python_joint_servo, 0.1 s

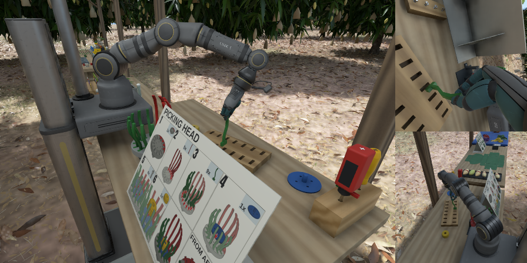R joints 35 59 -14 53 -2 98 110, 384 -325 165, 9 41 -91, -94 -26 -21, 0, tips 12 33 104, 13 48 105, 5 37 58. Torso joints 591. Base. Camera -66 -902 479, 43 77 -46, 87 -49 0
arm.servo_j([0.615, 1.029, -0.245, 0.918, -0.033, 1.710, 1.913])
arm.gripper.move(0.000)
arm.move_thumb(0.012, 0.033, 0.104)
arm.move_index(0.013, 0.048, 0.105)
arm.move_middle(0.005, 0.037, 0.058)
torso.move(0.591)
base.move(0.000, 0.000, 0.000)

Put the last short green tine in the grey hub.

arm.servo_j([0.686, 0.918, -0.285, 0.993, 0.021, 1.770, 1.984])
arm.move_thumb(0.013, 0.042, 0.101)
arm.move_index(0.014, 0.039, 0.103)
arm.move_middle(0.005, 0.036, 0.057)
